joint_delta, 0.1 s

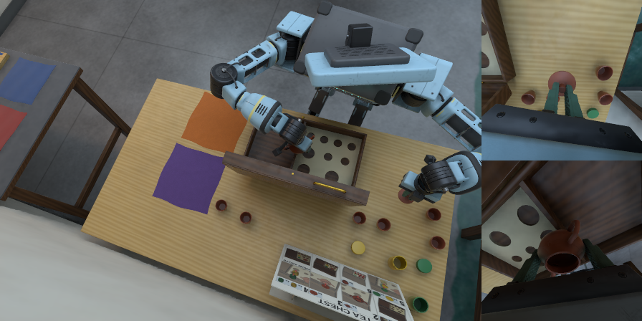R joints 138 25 -96 110 -62 85 93, 393 -51 110, -26 5 -97, -19 -98 0, 80. L joints 106 72 -50 121 97 -113 45, 414 372 147, 1 0 -100, 5 100 0, 13. Torso joints 316. Base. Camera 865 98 1222, -26 -27 -93, -49 86 -11

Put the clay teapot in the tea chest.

R502464499483499467587497 L500500500500500500500497 B500500500
